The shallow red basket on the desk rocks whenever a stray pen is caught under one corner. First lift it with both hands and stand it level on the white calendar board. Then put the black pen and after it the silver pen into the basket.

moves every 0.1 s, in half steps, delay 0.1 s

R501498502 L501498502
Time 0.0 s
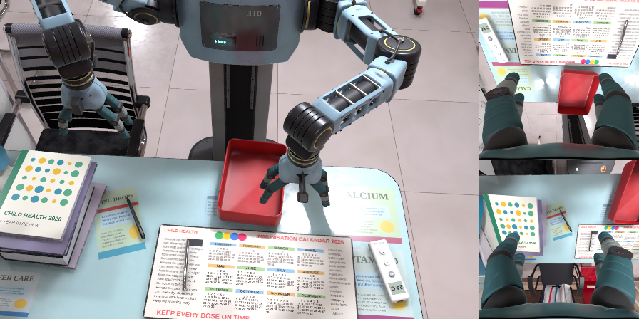C554 R427693413500600500600500495112t519434631i519566631m481566631r481434631e397639484 L533711383500600500400500505112t519566631i519434631m481434631r481566631e585668438

R499498503
R489498505497504499500
R471498510495510498500 L502500504
R452496515494516496500
R432500521492522493500
R419506529490528489500e455534558
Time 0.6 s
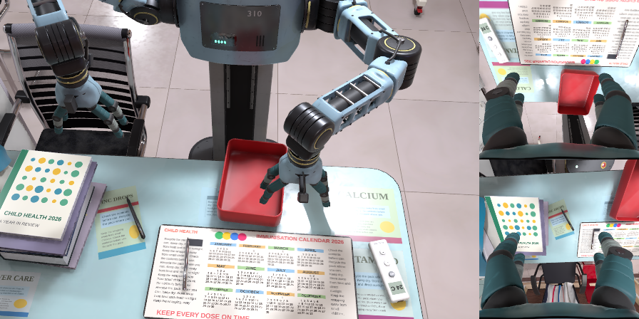C554 R421692414502600497599498489112t519434631i519566631m481566631r481434631e393641489 L533711383500600500400500505112t519566631i519434631m481434631r481566631e585668438

R412518535488532486500e447550569
R417532539487532479500e445568572
R433548540489530474500e443590569
R458564537493524468500e448606557
R492578529495514462500e455624536
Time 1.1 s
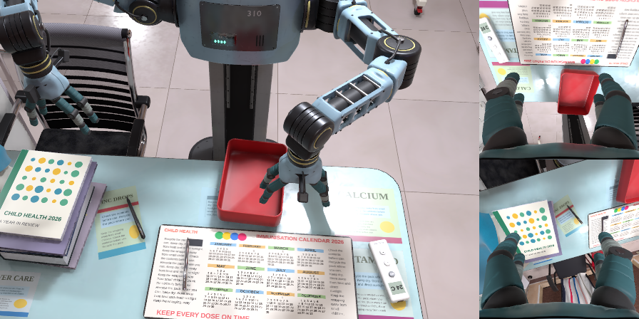C554 R405698421514598487593482468112t519434631i519566631m481566631r481434631e381657504 L533711383500600500400500505112t519566631i519434631m481434631r481566631e585668438

R532586520499500458500e466634513
R576584509502484454500e479640484
R618576499503468456500e493646450
R656560494502454459500e509632424
R689540493499440467500e525608394
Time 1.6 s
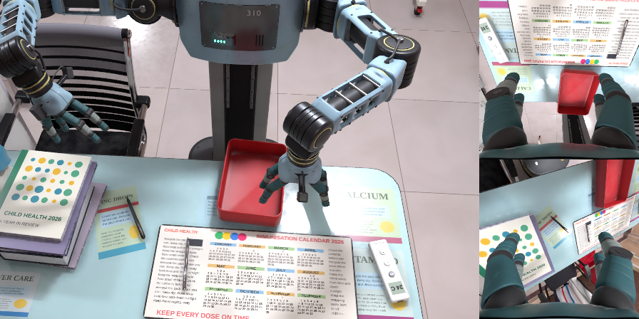C554 R413713423542590487585456471112t519434631i519566631m481566631r481434631e377680504 L533711383500600500400500505112t519566631i519434631m481434631r481566631e585668438

R712518499497428477500e543580367
R720500511493420490500e558550352
R715488527489416501500e572514345
R699484544487414513500e583484349
R672488557483416524500e589456361
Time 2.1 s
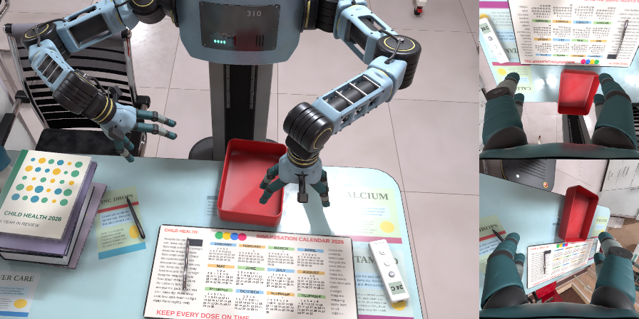C554 R459718424554583514581445520112t519434631i519566631m481566631r481434631e388696472 L533711383500600500400500505112t519566631i519434631m481434631r481566631e585668438

R641494564479422535500e592436380
R610502564478430540500e593420400
R578510557476438546500e591410419 Le497496499
R551514548479446547500e588406438
R527516536478456545500e577414457
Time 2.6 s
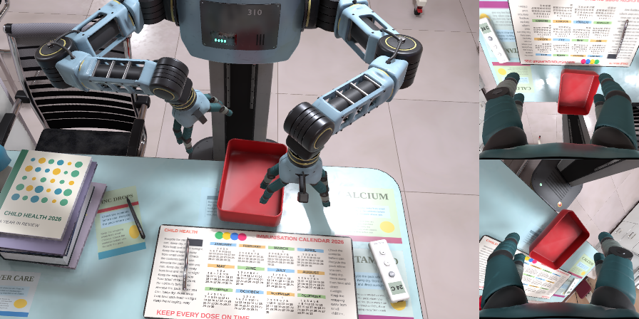C554 R485718436518596522568472567112t519434631i519566631m481566631r481434631e407680450 L533711383500600500400500505112t519566631i519434631m481434631r481566631e585667438

R511514526480466541500e564424472
R502512517483474533500e552440483
R496508511487482527500e542452490
R496504506491488518500e529468495
hold
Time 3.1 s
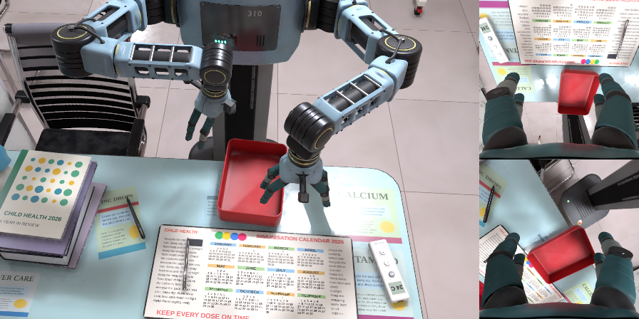C554 R486721440488599511556498583112t519434631i519566631m481566631r481434631e418667446 L533711383500600501400500505112t519566631i519434631m481434631r481566631e585667438

hold
R499500503
hold
R499500503
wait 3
R499498503
R498498505
hold
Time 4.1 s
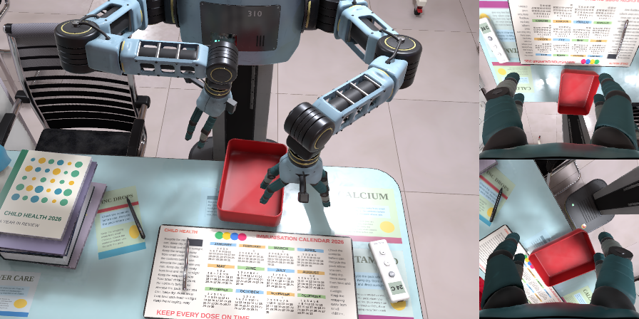C554 R486722440485598510554500584112t519434631i519566631m481566631r481434631e419666446 L533711383500600500400500505112t519566631i519434631m481434631r481566631e585667438

hold
hold
hold
R510510506500494500500t500511500i500490500m500490500r500510500 L490514507500518500500t500489500i500511500m500511500r500489500
R522520513501490502500t500512500i500488500m500488500r500512500 L479532515500538500500t500488500i500512500m500512500r500488500
R538534521502484504500t500511500i500489500m500489500r500511500 L467552523500558500500t500489500i500511500m500511500r500489500
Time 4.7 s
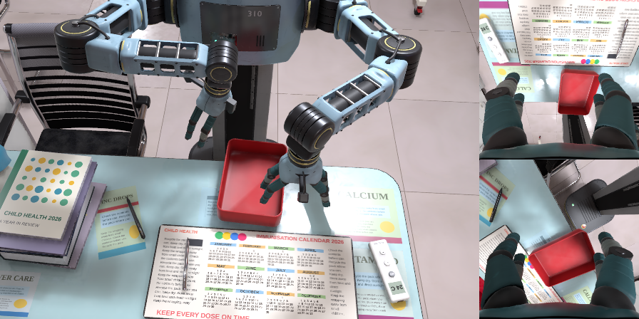C554 R487722441485598509553500585105t519440632i519561632m481561632r481439632e420667446 L533712383500600500401500510105t519560632i519439632m481439632r481561632e585668438

R548544530502480504500t500511499i500490499m500490499r500510499 L462566530500572500500t500489499i500511499m500511499r500489499
R559552533502478504500t500511500i500489500m500489500r500511500 L458572532500582500500t500489500i500511500m500511500r500489500
R566560538502476504500t500511500i500489500m500489500r500511500 L456576533500590500500t500488500i500511500m500511500r500489500
R570564541502476504500t500512500i500488500m500488500r500512500 L454576534501594502500t500488500i500512500m500512500r500488500
R571566543501474502500t500512500i500489500m500489500r500511500 L454576534499598503500t500488500i500511500m500511500r500488500
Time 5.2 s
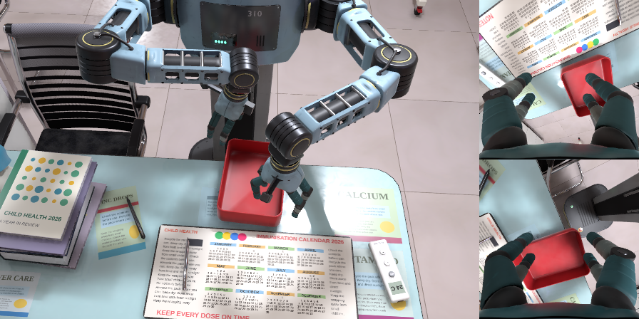C554 R498733447480598509540500592072t519457631i519545631m481545631r481455631e435671441 L524727389501600500421500561071t519543631i519455631m481455631r481545631e584675436

R571564543501474502500t500512500i500489500m500489500r500511500 L453576535501598502500t500488500i500511500m500511500r500488500
R570564541501474502500t500511500i500488500m500488500r500512500 L453576535500596500500t500489500i500512500m500512500r500488500
R563558538501476502500t500505500i500489500m500489500r500511500 L453576535500592500500t500495500i500511500m500511500r500490500
R555552533499476503500t500504500i500495500m500495500r500505500 L455574531498584501500t500496500i500505500m500505500r500495500
R545542527499480503500i500498499m500498499r500502499 L462562528499574503500
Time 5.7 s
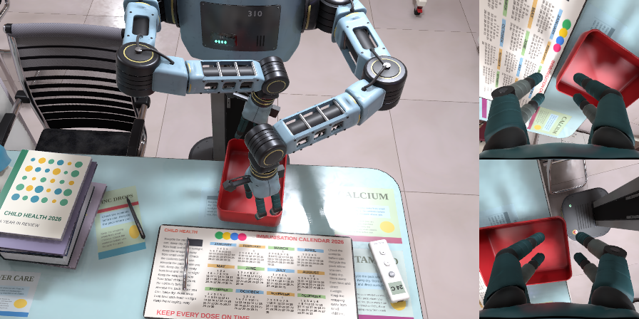C554 R512746454476597506523500597041t519472631i519529631m481529631r481471631e453678439 L515743396501600500478500598040t519528631i519471631m481471631r481529631e579683435

R533530521499482503500t500507498i500492498m500492498r500508498 L469550522501562502500t500493499i500507498m500507498r500492498
R521518514t500501500i500499500m500499500r500501500 L480530514500542500500t500499500i500502500m500502500r500498500
Ri500499500m500499500r500501500 Lt500501500
hold
hold
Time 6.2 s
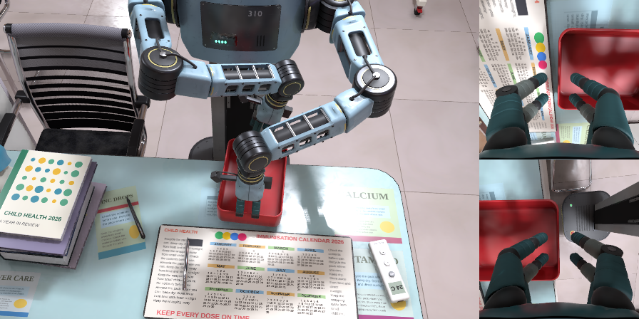C554 R518751457474596503513500599035t519475631i519526631m481526631r481474631e460680440 L510751399500600500513500599035t519525631i519474631m481474631r481525631e577686434

L499498503
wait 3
L497496504
hold
hold
L499498503
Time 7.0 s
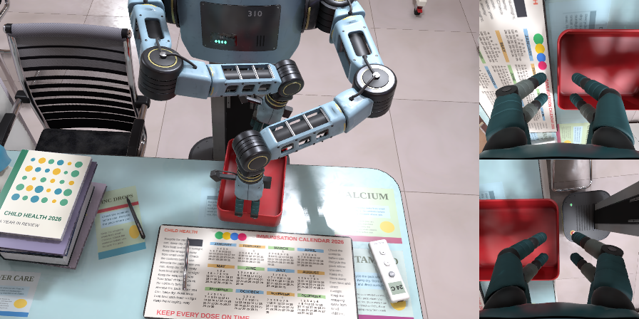C554 R518751457474596503513500599035t519474631i519526631m481526631r481474631e460680440 L510751399500600500513500599036t519526631i519474631m481474631r481526631e577686434

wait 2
R501516502t500505500i500496500m500496500r500504500 L501516502t500495500i500506500m500506500r500494500
R503536501 L503536501
R503558501t500505500i500496500m500496500r500504500 L503558501t500495500i500506500m500506500
R501568502t500501500i500498500m500498500r500501500 L503570501i500504499m500504499r500496499
R499564503t500504499i500495499m500495499r500505499 L501564502t500494498i500509497m500509497r500491497
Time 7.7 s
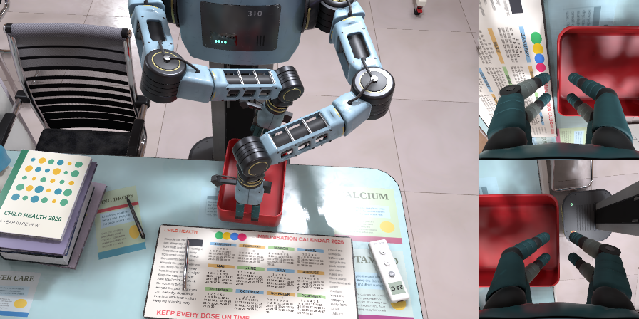C554 R519759457474596503513500599026t519480631i519522631m481522631r481478631e462684441 L511759399500600500513500599025t519521631i519480631m481480631r481520631e576689435

R499550503t500501500i500497500m500497500r500503500 L499550503t500499500i500501500m500501500r500499500
R498530501t500504499i500496499m500496499r500504499 L499530503r500502501
Rt500499500i500501500m500501500r500499500 Lr500504501
Ri500500501m500500501r500500501
Ri500501501m500501501 L499500503
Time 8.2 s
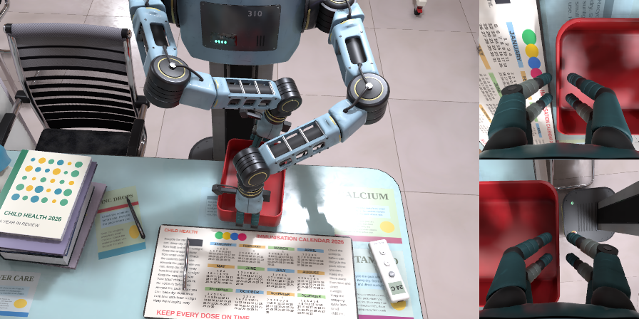C554 R519766457474596503513500599021t519482631i519519630m481519630r481481630e463687441 L511766399500600500513500599022t519519631i519482631m481482631r481519631e575692435

R499500503 Li500499500m500499500
hold
Rt500504500i500495500m500495500r500505500 Lt500495500i500505500m500505500r500495500
Rr500506500
Rt500504500i500495500m500495500 Lt500495500i500505500m500505500
Rt500504500i500495500m500495500r500506500 Lt500495500i500505500m500505500r500495500
Rt500504500i500495500m500495500r500506500 Lt500495500i500505500m500505500r500496500
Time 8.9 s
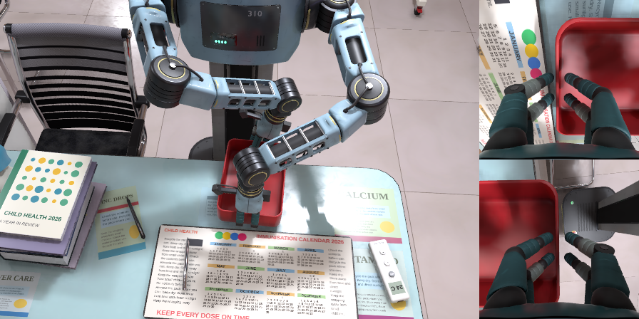C554 R519766457474596503513500599014t519485631i519515631m481515631r481486631e463687441 L511766399500600500513500599012t519514631i519486631m481486631r481515631e576692435

Rt500504500i500495500m500495500r500506500 Lt500495500i500505500m500505500r500496500
Rt500504500i500495500m500495500r500506500 Lt500495500i500505500m500505500r500495500
Rt500504500i500495500m500495500r500506500 Lt500495500i500505500m500505500
Rt500504500i500495500m500495500r500501499 Lt500499500i500505500m500505500r500495500
Rt500504500i500500499m500500499 Lt500500499i500500499m500500499r500495500
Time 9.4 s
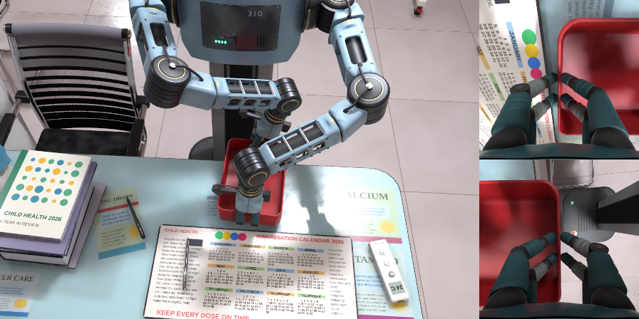C554 R519766457474597503513500599002t519491631i519509632m481509632r481492632e463687441 L511766399500600500513500599001t519508632i519491632m481491632r481509631e576692435

Rt500502499i500494498m500494498r500508497 Lt500495498i500507497m500507497r500495498
Rt500508496i500486493m500485493r500518492 Lt500488495i500516492m500516492r500486493
Rt500513492i500477487m500477487r500525487 Lt500483492i500524487m500524487r500479487
Rt500514492i500476486m500476486r500526485 Li500525486m500524486r500478487
R499492503t500513493 L499490503i500524486
R499478503 L499478503
R498460501r500525486 L500460500
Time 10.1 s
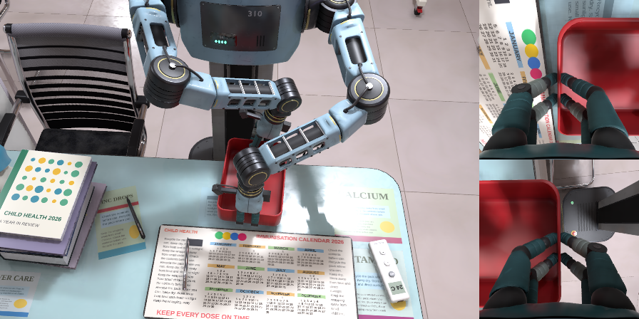C554 R519765457474597503513500599000t519493630i519507631m481507631r481493631e462686441 L511765399500600500513500599000t519507631i519493631m481493631r481507631e576692435

R499440498 L499440498500500500500
R500432496 L500430496
R502432490 L500430491
R502448490 L502448490
L501468493
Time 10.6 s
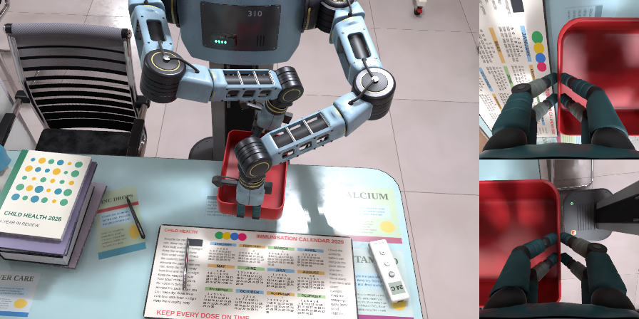C554 R519753456474597503513500599000t519493630i519507631m481508631r481493631e460680441 L511753398500600500513500599000t519507631i519493631m481493631r481507631e577686435

R499486498 L499486498
hold
hold
hold
R496500487500492500500 L509498487500494500500
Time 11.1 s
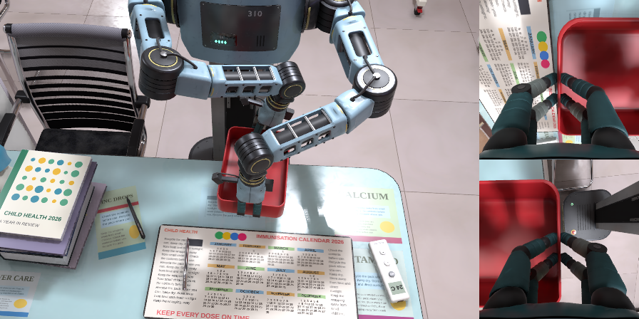C554 R519751455474597503513500599000t519493630i519507631m481508631r481493631e460680441 L511751397500600500513500599000t519507631i519493631m481493631r481507631e577686434

R491500473500484500500 L521498470500486500500
R485500461500478500500 L530498458500478500500
R483500457500474500500 L536500455500474500500
R479498454500470500500 L540500455499470498500
R477498453500468500500 L543498456499468498500
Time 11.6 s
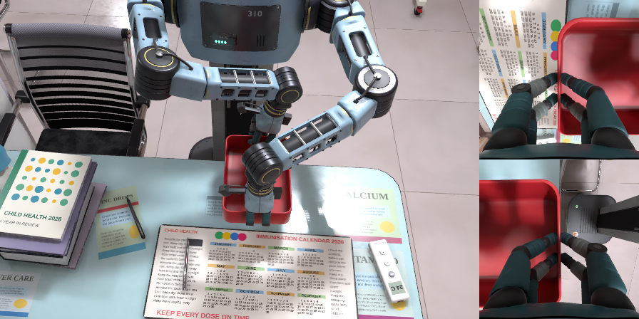C554 R517751449474597500501500600000t519493630i519507631m481507631r481493631e458679440 L516751390499600501501499600000t519507631i519493631m481493631r481507631e577686435

R473498451500464500500 L546498457499466498500
R472498449500462500500 L547498459499464498500
R470498448500460500500 L548498462497462499500
R468498445498460501500 L549498464498460501500
R467500443498458501500 L549498469498458501500
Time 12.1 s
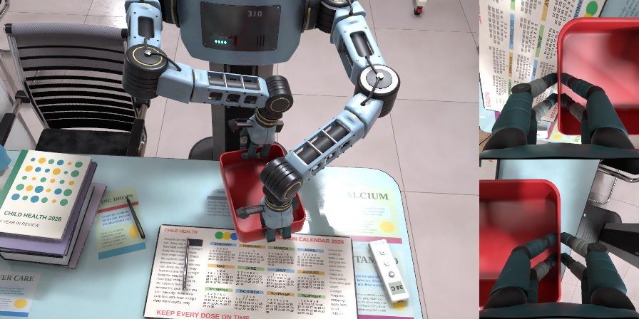C554 R510751436475597493472500596000t519493630i519507631m481507631r481493631e450677439 L527751380500600500472500596000t519507631i519493631m481493631r481507631e579686435

R467500438498456501500 L550498470499456498500
R468498436500456500500 L549498473499456498500
R469498433500454500500 L548498476499456498500
R470498430500454500500 L548498480499454498500
R470498428498454501500 L547498483499454498500
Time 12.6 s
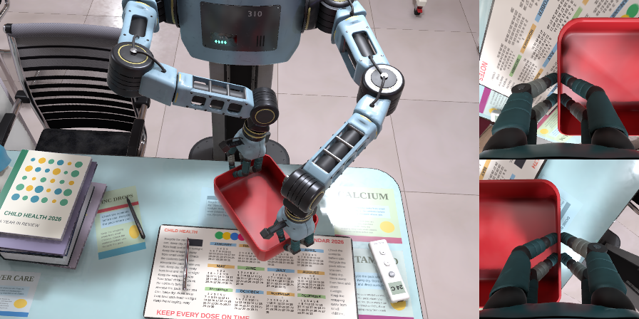C554 R505751424478597486446500584000t519493630i519507631m481507631r481493631e444676439 L536751374500600500446500584000t519507631i519493631m481493631r481507631e581686435

R471498425498454501500 L546498484498454501500
R474498421500454500500 L542498486498454501500
R476500420500454500500 L541498488500454500500
R479500419500454500500 L538496490499456498500
R481500418497456499500 L536496491499456498500
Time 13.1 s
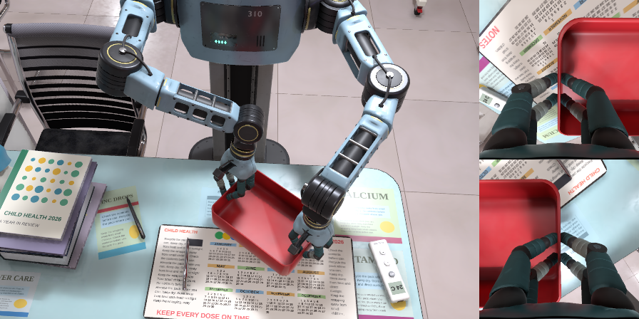C554 R499751405484597480419499559000t519493630i519507631m481507631r481493631e438676440 L546751370500600500419500559000t519507631i519493631m481493631r481507631e585687437

R484498419497456499500 L531496491499458498500
R487498417497458499500 L530498492500458500500
R490500418500460500500 L527500491500460500500
R493504419500462500500 L524504490500462500500
R496508421500464500500 L521506489499464498500
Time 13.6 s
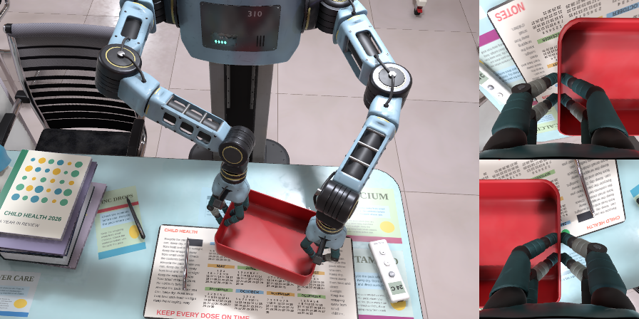C554 R497751387491597477406499533000t519493630i519507631m481507631r481493632e438679439 L552751368500600500406500533000t519507631i519493631m481493631r481507631e586687437

R497512423497466499500 L520512490499466498500
R499516427497468499500 L515516490499468498500
R499524436497472499500 L513524494499472498500
R500532446497476499500 L511532495499476498500
R499542462497482499500 L507542496500482500500
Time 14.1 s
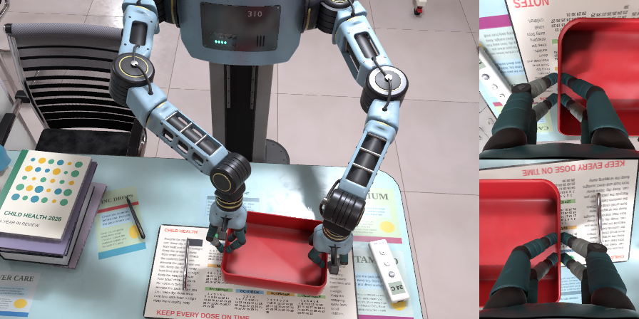C554 R497756372497597475401500511000t519493630i519507631m481507631r481493632e445685439 L555756366500600500401500511000t519507631i519493631m481493631r481507631e583689436

R500550478 L505550497
R497550490 L503548501m500523487r500478486
R496540497498498501500 L501540502
R496526502 L500524504497500499500
R497512504 L500510504
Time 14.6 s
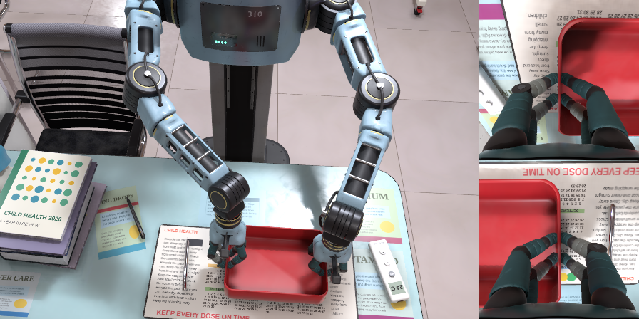C554 R497765369498597475400500506000t519493630i519507631m481507631r481493632e450691440 L556765365500600500400500507000t519507631i519493631m481493631r481507630e580693436

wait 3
Rt500506497i500488494m500488494r500514493 Lt500492496i500512494m500512494r500488494
Rt500501500i500501500m500501500r500499500 Lt500499500i500499500m500499500r500500501
Rt500498500i500502500m500502500r500498500 L499496503500500500500t500502500i500498500m500498500r500502500
Rt500496500i500504500m500504500r500496500 Lt500504500i500496500m500496500r500504500
R497500504t500489500i500511500m500511500r500488499 L499498503t500510499i500490499m500490499r500510499
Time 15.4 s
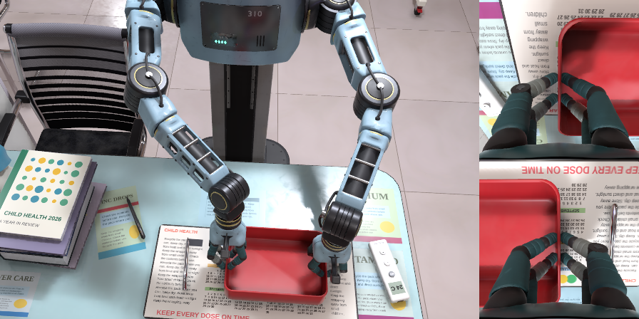C554 R497765369498597474400500506002t519491630i519509631m481509631r481491632e450691440 L556765365500600500400500506002t519509632i519491631m481491631r481509631e581693436

Rt500487500r500487499 Lt500512499i500489500m500489500r500513499
Rt500493501r500491499 Lt500508500i500492500m500492500r500508500
Rr500497500 Lt500503500r500503500
Rr500501500
Lt500499500
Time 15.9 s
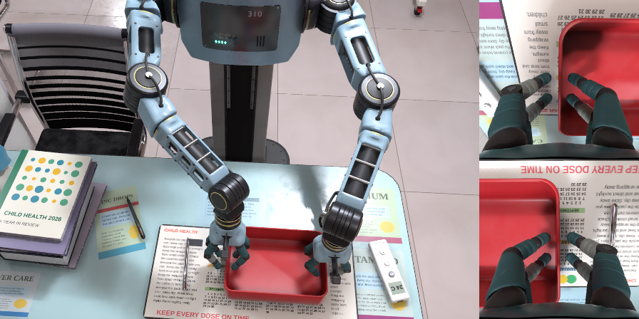C554 R497765369498597474400499506023t519480631i519520631m481520631r481480631e450691440 L556765365500600500400500506024t519520631i519481631m481481631r481520631e581693436

R497496504 L498498505
hold
hold
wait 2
R499476503t500498500i500502500m500502500r500498500 L499478503
R496450504 L499454503
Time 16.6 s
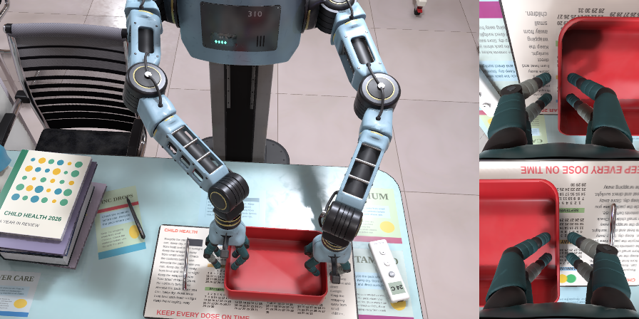C554 R497764369498597474400499506024t519480631i519520631m481520631r481480631e450690439 L556764365500600500400500506023t519520631i519481631m481481631r481520631e581693436

R482420513502498499500t500498500i500502500m500502500r500498500 L499422503
R462408523504494498500 L499400507
R430422539506488499500r500499500 L503386514e523444502
R402448551509482500500 L508382530
R384474563512478501500 L520394553
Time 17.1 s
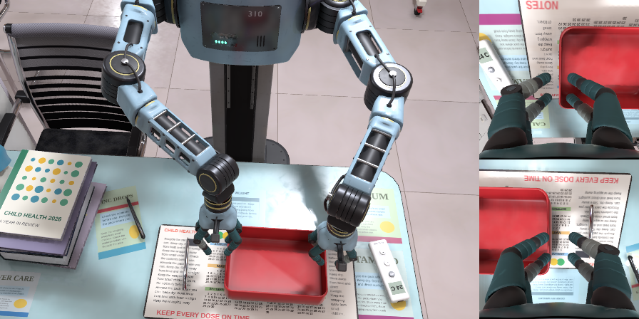C554 R488749374500597476400500501028t519478631i519522631m481522631r481478631e434680440 L557745366500600499400500506023t519520631i519481631m481481631r481520631e588683437

R375490567514476502500 L530410579
R372496571516472501500 L541434600
R372500571517472503500 L547454613
R372500571517470503500e401492556 L549468616
R373500568517470503500 L546474611
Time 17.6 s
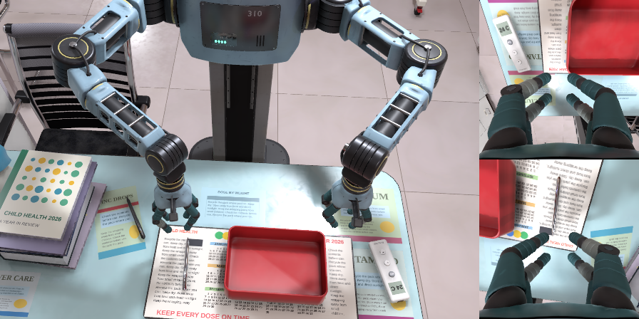C554 R462748388502599485402500482028t519478631i519522631m481522631r481478631e408678450 L565731385500600498400500507023t519520631i519481631m481481631r481520631e608677450

R373502568517470503500 L540480594
R377510566516472505500 L530484574
R393536558514474506500 L519490547504500500500
R416562546514476506500 L510496524
R447574529513478504500
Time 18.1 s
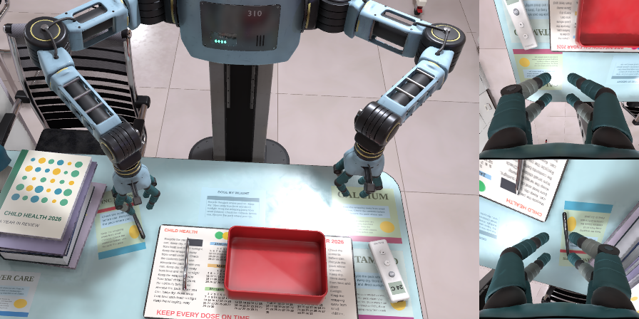C554 R439753401502600495407500462028t519478631i519522631m481522631r481478631e393679463 L571728399500600499400500507023t519520631i519481631m481481631r481520631e618678460

R473566513511482504500
R492544506506488504500
hold
L500498504
hold
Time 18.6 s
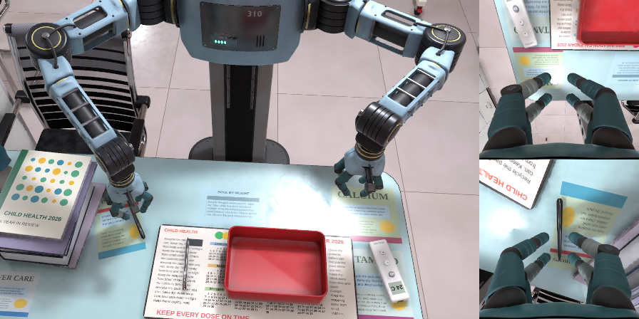C554 R436762403500600500411500455028t519478631i519522631m481522631r481478631e394682462 L571728399500600500400500507023t519520631i519481631m481481631r481520631e618678460

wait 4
R500500500 L501500502
hold
L502500499
hold
R501498502
